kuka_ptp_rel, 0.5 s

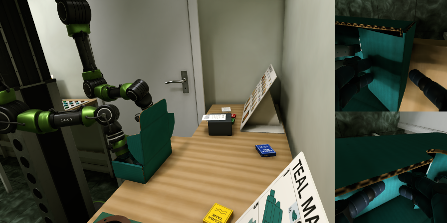R joints -26 -3 93 -15 -77 -59, 472 -4 826, 28 53 -80, -12 84 52, 18, tips 0 -17 144, 12 18 147, -12 18 146. L joints -18 -2 98 -22 -89 -74, 479 95 856, 18 -36 -91, 13 93 -35, 52, tips 0 35 145, 12 -36 146, -12 -33 146. Torso joints 717. Base. Camera 895 -592 1247, -41 86 -31, 91 39 -13

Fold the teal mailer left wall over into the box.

R: GRIP(52.6)
L: PTP_REL {A1 -3.33, A2 2.88, A3 -5.61, A4 -7.06, A5 -3.66, A6 3.02}
L: GRIP(39.5)
L: SET_thumb({thumb_x 0.0, thumb_y -3.6, thumb_z 0.1})
L: SET_index({index_x 0.0, index_y 3.4, index_z 0.1})
L: SET_middle({middle_x 0.0, middle_y 3.2, middle_z 0.1})
